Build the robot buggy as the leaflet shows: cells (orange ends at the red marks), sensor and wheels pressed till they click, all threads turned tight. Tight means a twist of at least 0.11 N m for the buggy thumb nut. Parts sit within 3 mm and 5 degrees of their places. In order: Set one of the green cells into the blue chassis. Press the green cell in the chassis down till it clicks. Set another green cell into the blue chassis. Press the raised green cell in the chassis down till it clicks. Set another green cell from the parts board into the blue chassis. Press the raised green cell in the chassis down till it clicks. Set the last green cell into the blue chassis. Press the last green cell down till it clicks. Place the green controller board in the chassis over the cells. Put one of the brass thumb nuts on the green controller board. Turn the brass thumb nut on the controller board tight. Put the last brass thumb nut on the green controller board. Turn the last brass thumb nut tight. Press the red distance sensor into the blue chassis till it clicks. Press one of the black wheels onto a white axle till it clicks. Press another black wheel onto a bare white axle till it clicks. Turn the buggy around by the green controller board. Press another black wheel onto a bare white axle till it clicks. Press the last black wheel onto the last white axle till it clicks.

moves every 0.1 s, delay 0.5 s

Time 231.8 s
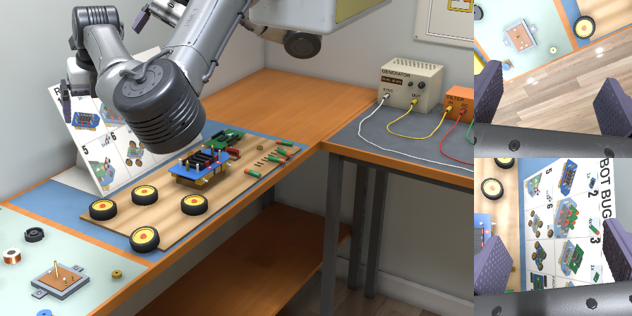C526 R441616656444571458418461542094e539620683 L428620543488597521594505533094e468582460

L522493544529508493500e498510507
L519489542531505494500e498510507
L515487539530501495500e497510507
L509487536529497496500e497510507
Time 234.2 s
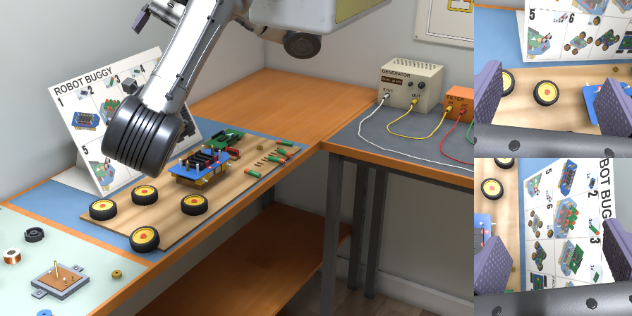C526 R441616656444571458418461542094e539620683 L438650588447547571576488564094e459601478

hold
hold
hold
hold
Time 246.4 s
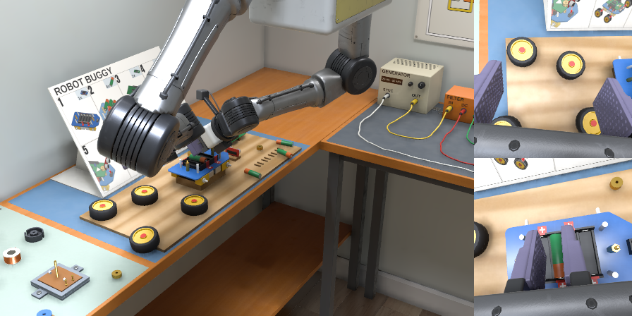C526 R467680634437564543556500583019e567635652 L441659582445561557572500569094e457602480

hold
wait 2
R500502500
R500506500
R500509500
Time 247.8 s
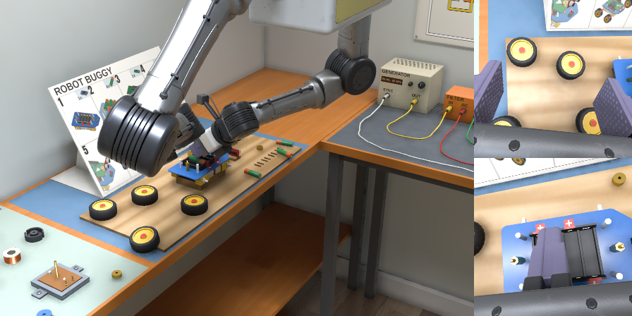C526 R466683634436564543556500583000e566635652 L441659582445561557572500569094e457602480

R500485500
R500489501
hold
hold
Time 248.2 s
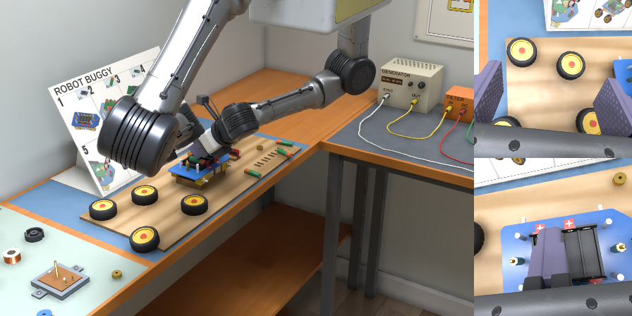C526 R466683634436564543556500583000e566635652 L441659582445561557572500569094e457602480

hold
R505494503500501500528
R512489507
R525494515500503500500
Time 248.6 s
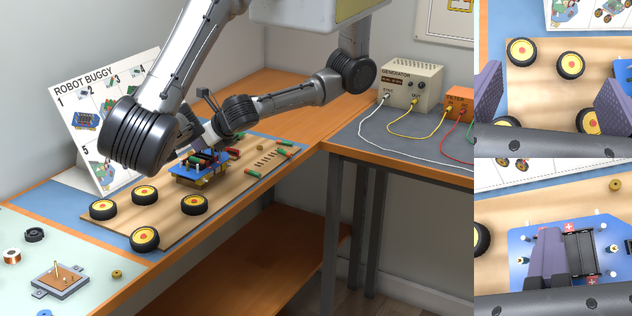C526 R467678634437565543556500583000e567635652 L441659582445561558572500569094e457602479

R535502522500504500500
R542507526500505500500
R543508527501505501500
R543508527501505501500
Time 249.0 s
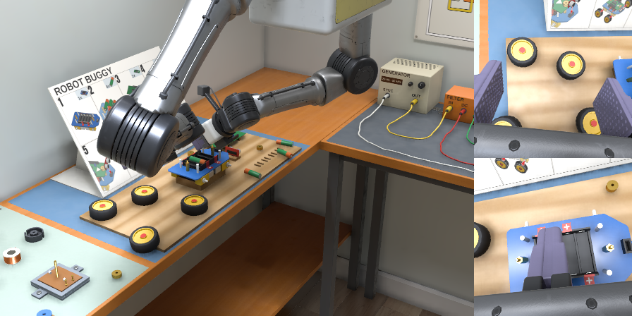C526 R468676635437565543557500582000e568635653 L441659582445561557572500569094e457602480

R544508527501505501500
R544508527500505500500
R544508526500505500500
R544508527501505500500
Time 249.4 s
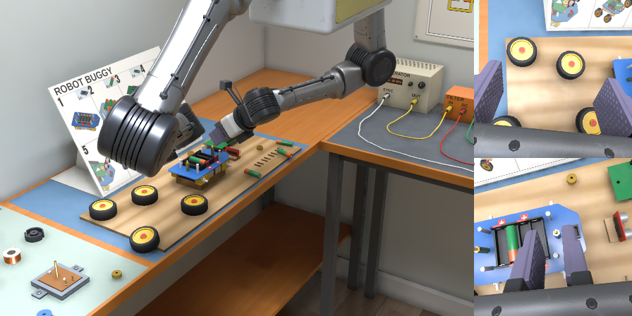C526 R483677644440564547561500579025e580632659 L441659582445561558572500569094e457602480

R543508527501505501500
R541508525500504501500
R536509522500504500500
R525511515501503500500
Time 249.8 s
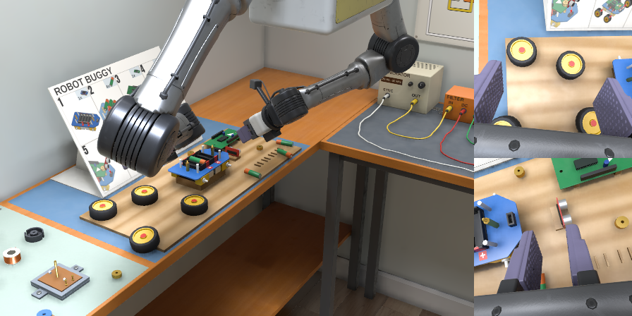C526 R502680655442564551567500575028e596626666 L441659582445561558572500569094e457602480

R513512508
R505508503500501500500
hold
hold
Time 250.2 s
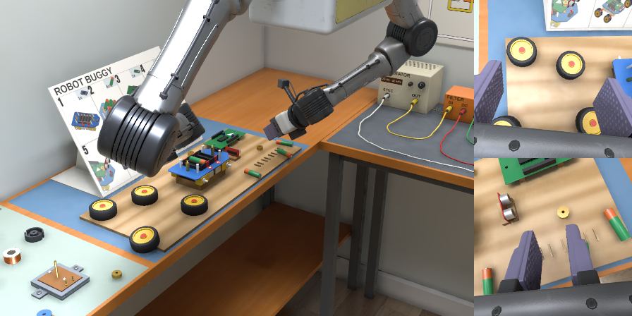C526 R520684666445563555571501570028e608617672 L441659582445561558572500569094e457602480

hold
R499506499501500501500
R500513500503501502500
R500519500503501502500
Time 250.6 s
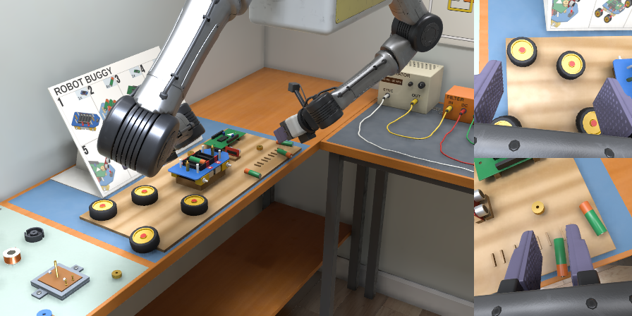C526 R525687669446562557573501568028e611614673 L441659582445561557572500569094e457602479

R500520500502500502500
R500517500501500502500
R501512500
R500507499
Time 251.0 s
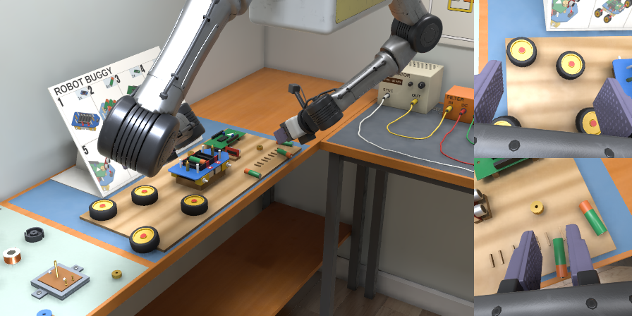C526 R525689669446561558573500568028e611615673 L441659582445561558572500569094e457602480

R500502500
hold
hold
R500500500501500500472
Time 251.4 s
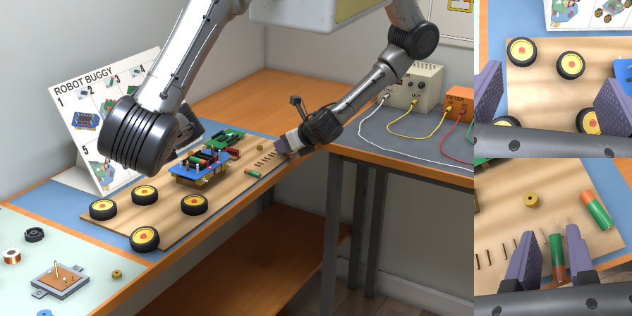C526 R525697669445558560574501568028e609618669 L441659582445561557572500569094e457602480

hold
hold
hold
hold
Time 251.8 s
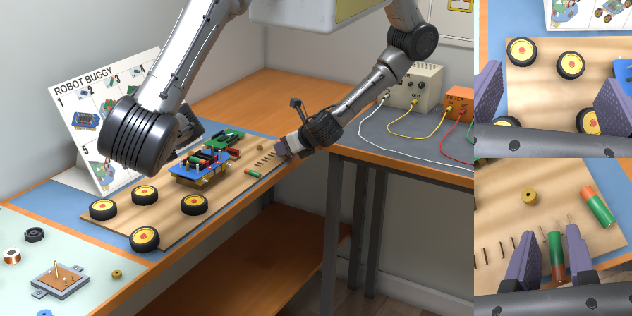C526 R525698669445558560574501568028e608619668 L441659582445561558572500569094e457602480

hold
R500498500
R499489500
R498479499
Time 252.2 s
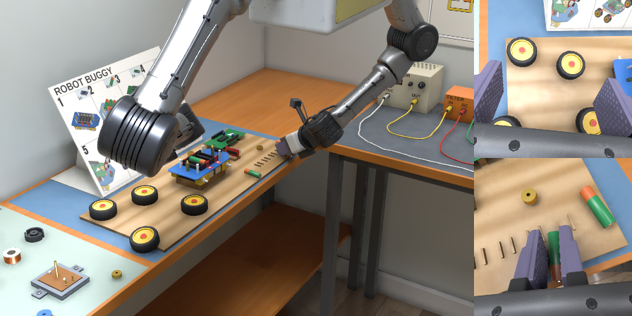C526 R525698669445558560574500568013e608619668 L441659582445561557572500569094e457602480

R493467497
R486459493
R475461488499499500500
R465468482499497499500
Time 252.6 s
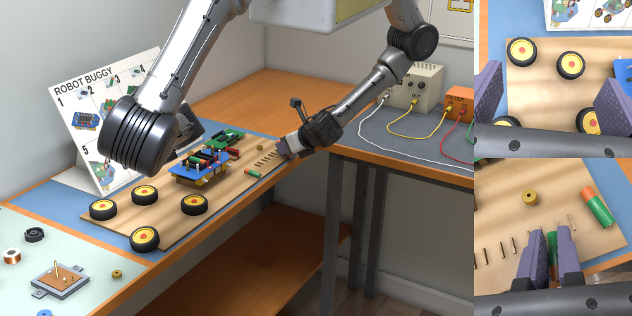C526 R525697669445558560574500568012e608619668 L441659582445561557572500569094e457602480

R457480477499495499500e475517494
R454491475499494499500
R452497475499493499500
R452499475499492499500
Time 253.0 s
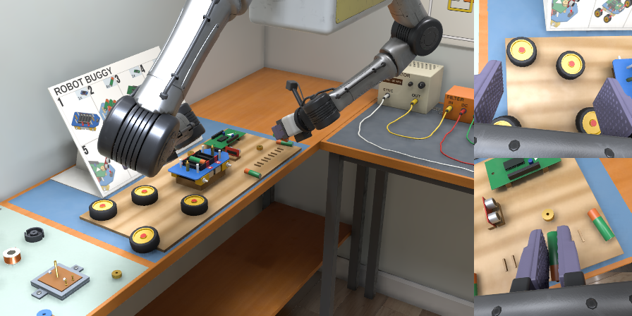C526 R521682667445558560574500568012e611616671 L441659582445561558572500569094e457602480

R453499475499492499500
R453499475498493499500
R455500475498494499500
R459501478499494499500
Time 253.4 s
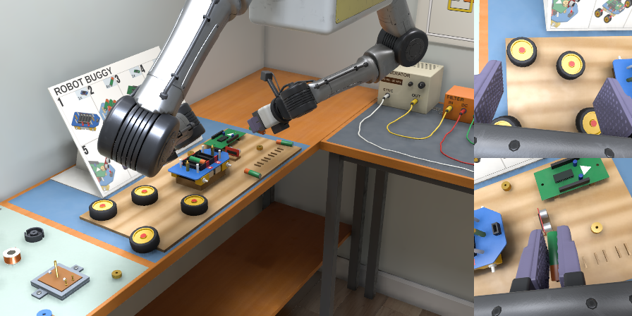C526 R503675658442560555569500573012e602622668 L441659582445561557572500569094e457602480

R471503484499495499500
R482506491
R493505496
R498502498500499500500
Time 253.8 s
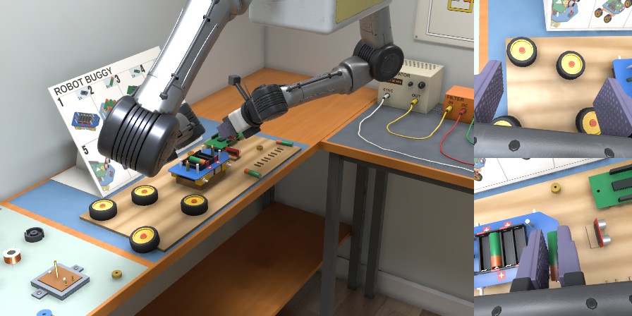C526 R483675647437562547561500580012e585630662 L441659582445561557572500569094e457602480

hold
hold
R501508501
R501517501501500501500
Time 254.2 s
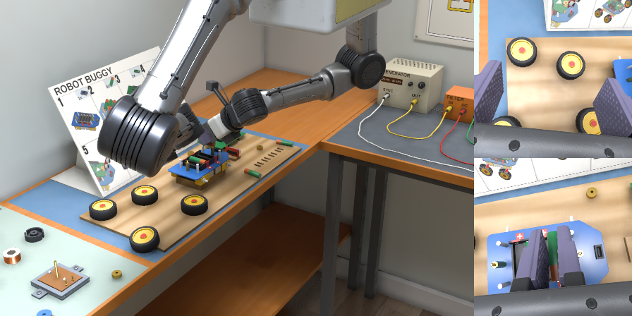C526 R471677641436563543556500583012e573633658 L441659582445561557572500569094e457602480

R501518500
R501513499
R500507500
hold
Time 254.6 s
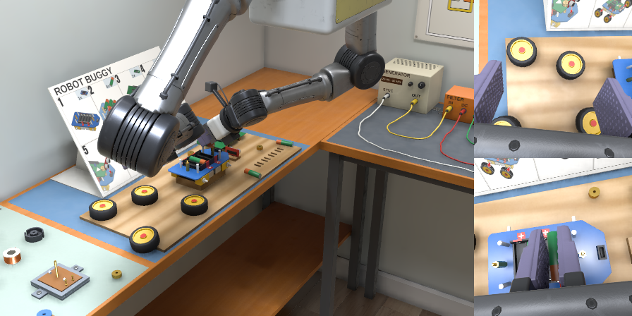C526 R471677641435563543555500583012e573633658 L441659582445561557572500569094e457602480

hold
hold
R500500501500500500510
R500500501500500500507
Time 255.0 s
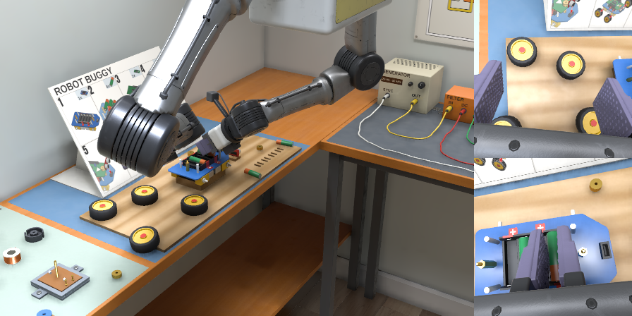C526 R472684641435562543555500583012e572634657 L441659582445561557572500569094e457602480

hold
hold
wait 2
R501497499
R501492499
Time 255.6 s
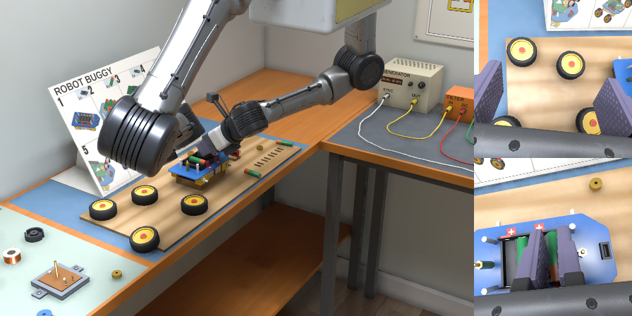C526 R471684641435562543555500583012e572634657 L441659582445561557572500569094e457602480

R500490500
R500490501
R500493500
R500497500
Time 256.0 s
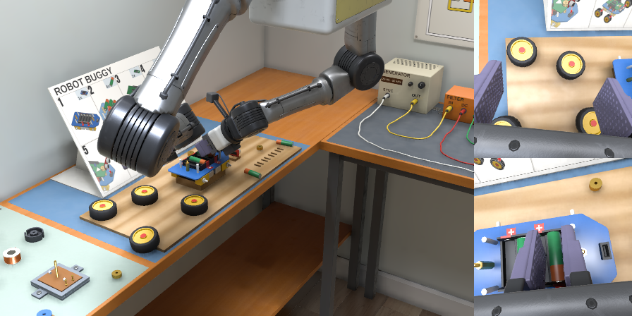C526 R471684641435562543555500583019e572634657 L441659582445561557572500569094e457602480

hold
hold
hold
R500500500500500500480
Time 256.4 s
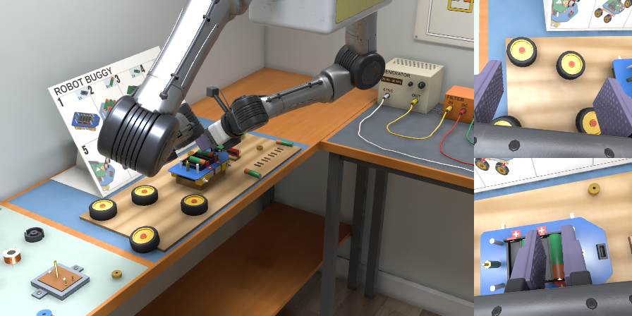C526 R472680641435562543555500583019e573633657 L441659582445561558572500569094e457602480

hold
hold
hold
hold
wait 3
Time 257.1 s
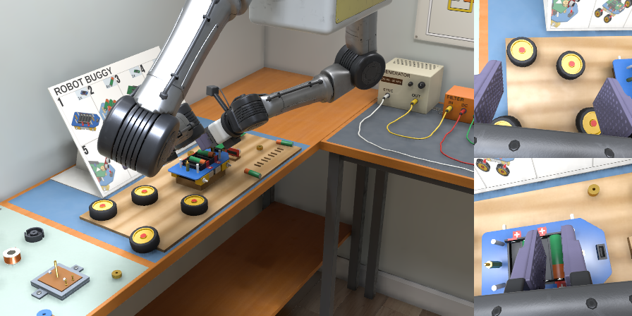C526 R472679641435562543555500583019e573633657 L441659582445561557572500569094e457602480

R500502499
R500507499
R500509500
R500508500
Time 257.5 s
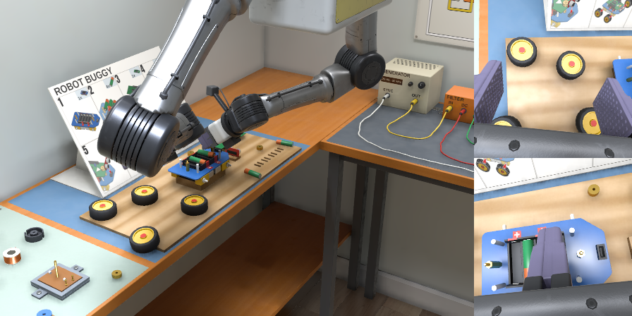C526 R472679641435562543555500583000e573633657 L441659582445561557572500569094e457602480

R500508501
R501509501
R500508501
hold
R501502501
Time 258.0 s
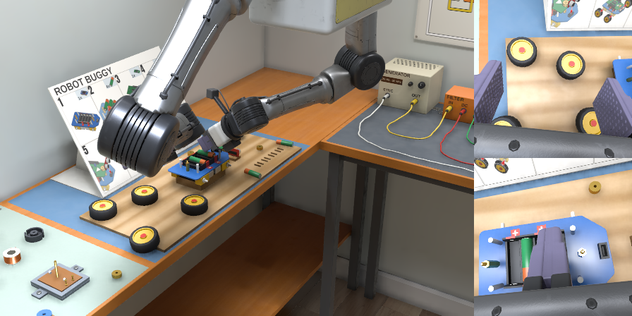C526 R472681641435562543555500583000e573634657 L441659582445561557572500569094e457602480

R501495501
R501489501
R500485501
R500488500
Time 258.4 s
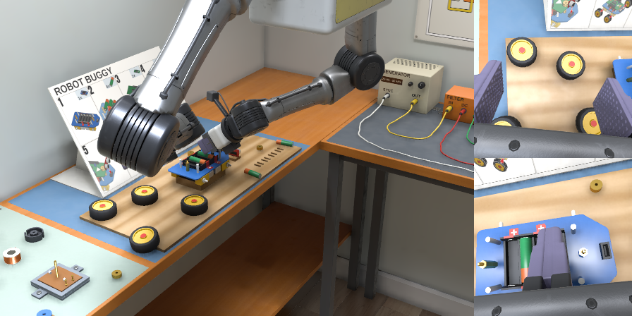C526 R471683641434562543555500583000e572634656 L441659582445561558572500569094e457602480

hold
hold
hold
hold
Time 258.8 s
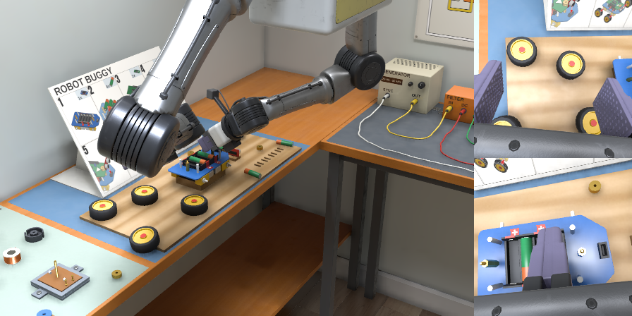C526 R472681641435562543555500583000e573634657 L441659582445561558572500569094e457602479

R505495500500501500528
R512492500500502500500
R525498499500503500500
R536508498500504500500
R543514497500505500500
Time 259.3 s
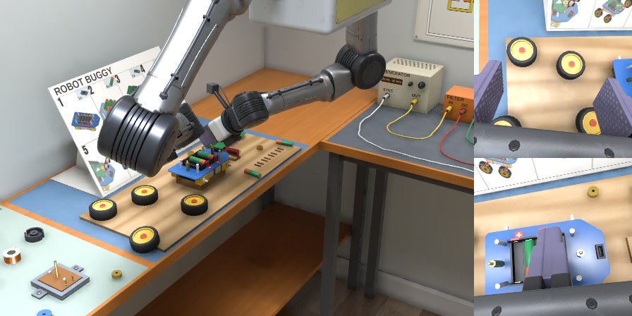C526 R472678641435562543555500583000e573633658 L441659582445561557572500569094e457602480

R544516497500505500500
R540516498500505501500
R535515498500504500500
R523514499500503500500
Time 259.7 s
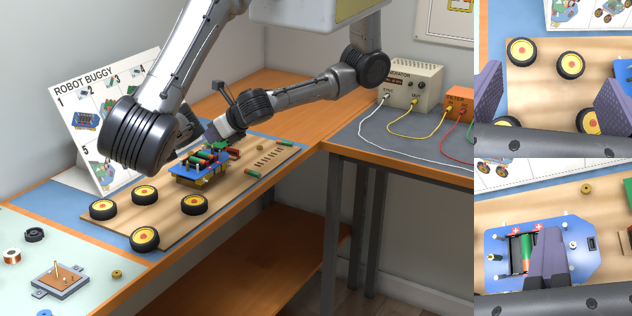C526 R477676641436562545557500582000e578633658 L441659582445561558572500569094e457602479

R512513500
R504509500
hold
hold
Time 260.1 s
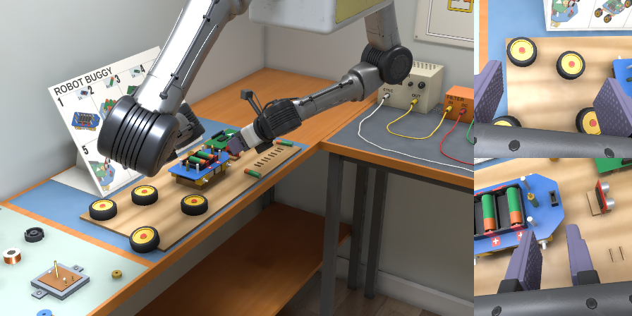C526 R495682640439562549563500578028e591630656 L441659582445561558572500569094e457602480

hold
R499511500
R499522500500501500500
R499524500
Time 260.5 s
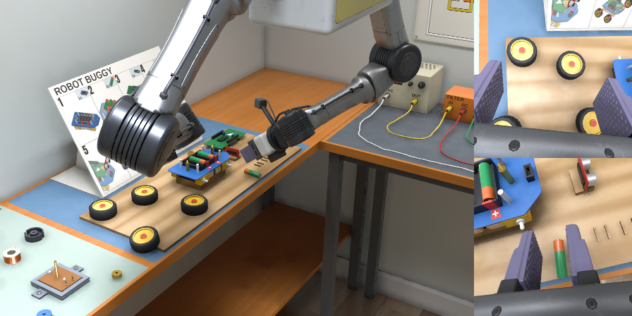C526 R502687639440562551565501576028e595629655 L441659582445561557572500569094e457602480

R500520500
R501512500
hold
R500500500
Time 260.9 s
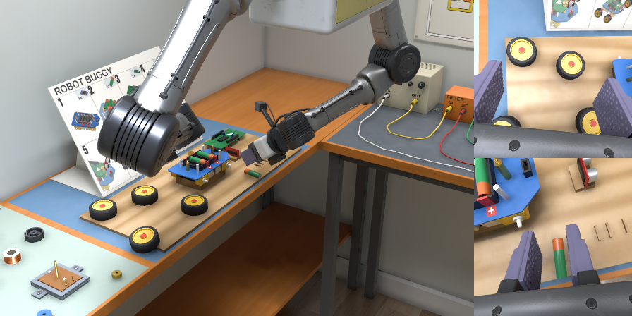C526 R502691639440562551565500576028e594629654 L441659582445561558572500569094e457602480

hold
R500500500500500500472
hold
R500500500
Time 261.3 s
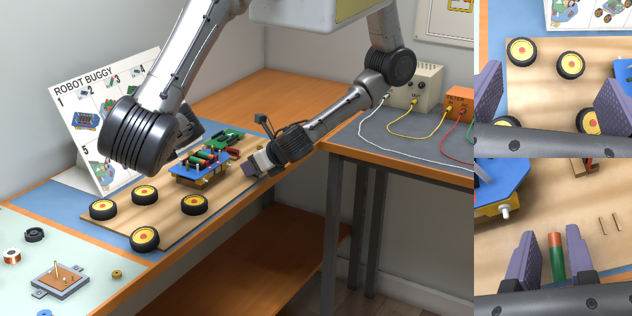C526 R502698639441562551566500575028e591631652 L441659582445561557572500569094e457602480

hold
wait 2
R500498500
R499489500
R498477500
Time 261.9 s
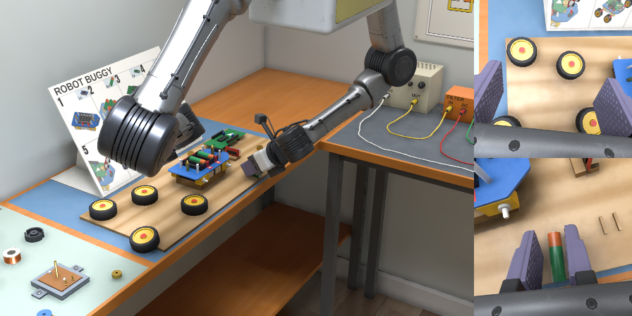C526 R502698639441562551566500575021e591631652 L441659582445561557572500569094e457602480

R494464499
R487456497
R473460493501498500500e487504501
R460470490501496500500
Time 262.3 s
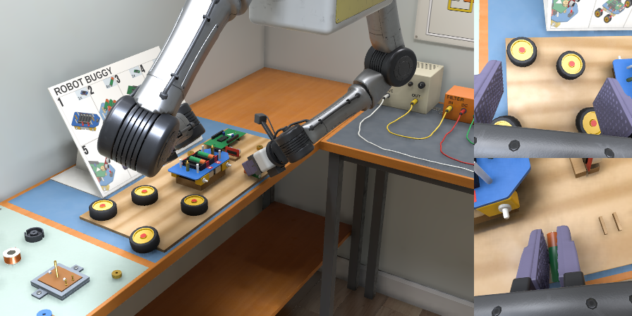C526 R502697639441562551566501575012e591631652 L441659582445561557572500569094e457602480

R450483487500495501500
R448493486499495501500
R449498486500494500500
R453499488500494500500
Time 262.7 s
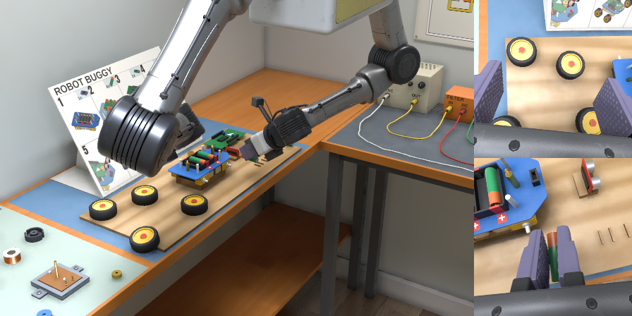C526 R499684639441562551566500575012e594630654 L441659582445561558572500569094e457602480

R465503491
R479506494500498500500
R492505497
R498502499
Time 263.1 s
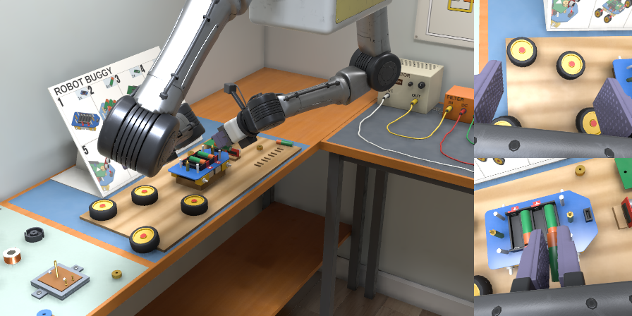C526 R480675634437562548561500579012e579634651 L441659582445561557572500569094e457602480

hold
hold
R501507500500500501500
R501514500501500502500
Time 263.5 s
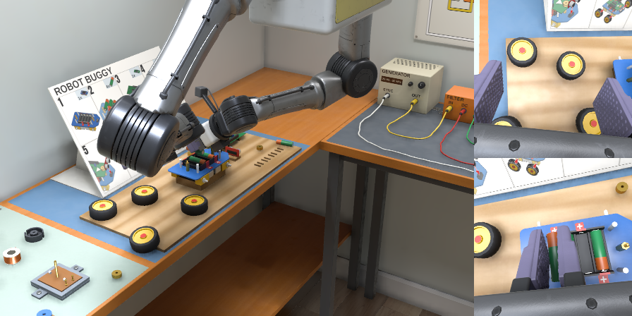C526 R464676630435562544556500583012e566636648 L441659582445561557572500569094e457602480

R502515500
R501511500
R500507500
hold
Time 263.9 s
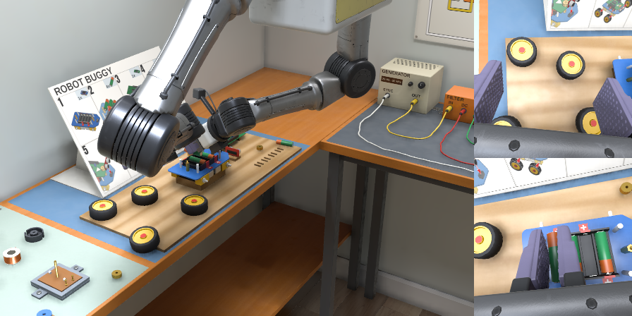C526 R464677630435562544556500583012e565636648 L441659582445561557572500569094e457602480

R500500500
hold
hold
hold
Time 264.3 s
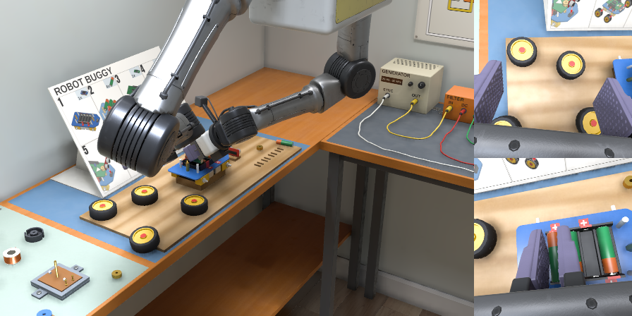C526 R464682630433560544556500583012e565636647 L441659582445561557572500569094e457602480

R500500500500500500510
R500500500500500500507
hold
hold
hold
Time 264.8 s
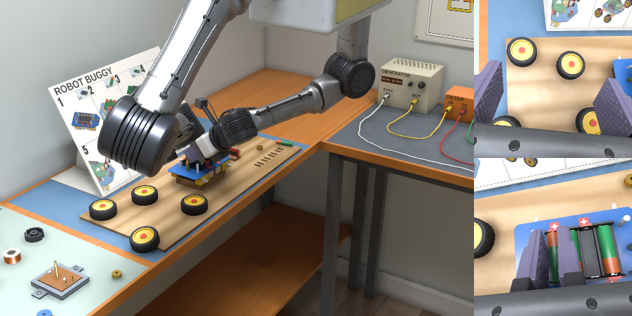C526 R464683630434560544556500583012e565636647 L441659582445561557572500569094e457602480

hold
R500498500
R500494500
R500492500
R500492500
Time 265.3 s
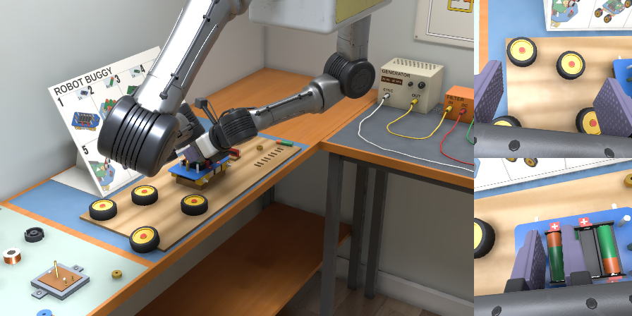C526 R464683630434560544556500583019e565636647 L441659582445561557572500569094e457602480

R500494500
hold
hold
hold
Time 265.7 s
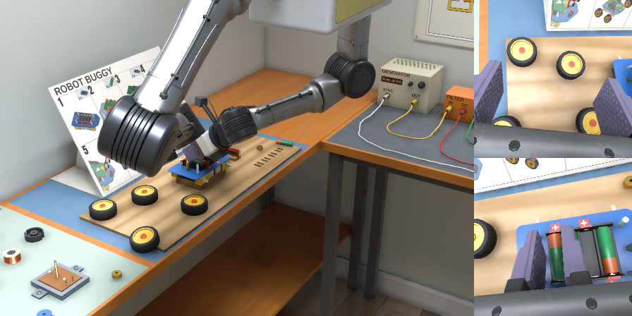C526 R464681630433560544556500583019e565636647 L441659582445561557572500569094e457602480

R500500500500500500480
hold
hold
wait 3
R500502500
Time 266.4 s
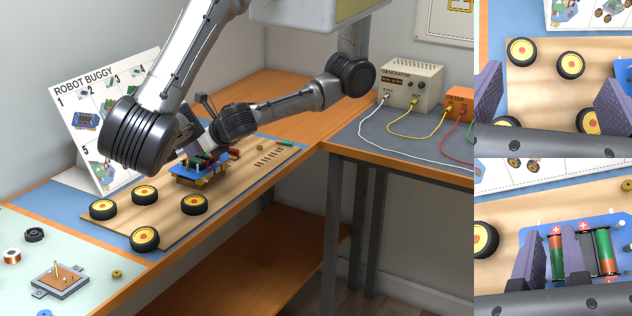C526 R464679630434560544556500583019e565636647 L441659582445561557572500569094e457602480

R500506500
R500509499
R500509500
R500507500
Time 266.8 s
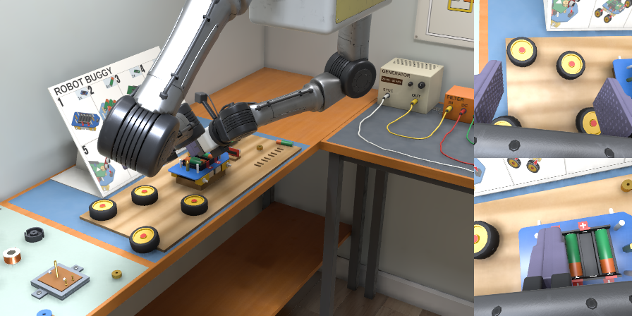C526 R464679630434560544556500583000e565636647 L441659582445561557572500569094e457602480

R501509501
R501509501
hold
R501502501
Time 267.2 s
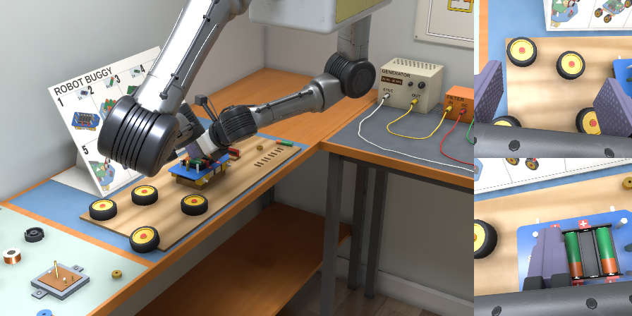C526 R464681630434560545556500583000e565636647 L441659582445561557572500569094e457602480

R501495501
R501488501
R500485501
R500489501
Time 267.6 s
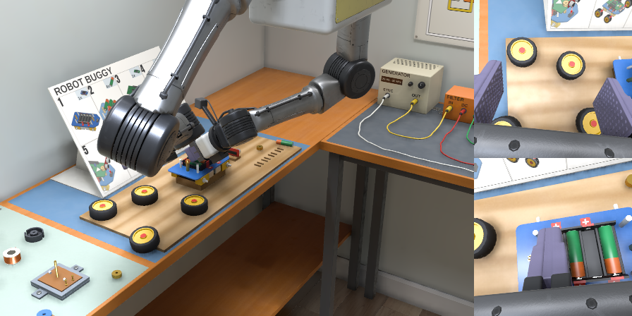C526 R464683629433560545556501583000e565636647 L441659582445561557572500569094e457602480

R500495500
hold
hold
R505493504500499500528
